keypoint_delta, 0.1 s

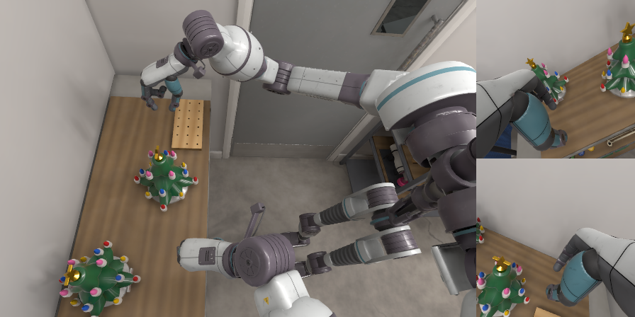R -159 661 508, -2 99 -16, -100 -2 1, 17, tips 21 32 153, 23 84 155, 9 54 92. L -19 720 94, -1 100 7, 100 1 3, 30, tips 22 -23 153, 22 -93 155, 9 -54 93. Base. Camera 995, 9 88 46, 99 -10 0

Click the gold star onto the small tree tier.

R502496532505500507505501505t500500500i500500500m500500500 L499500500506501499497501499t500501500i500500500m500500500 B500500500
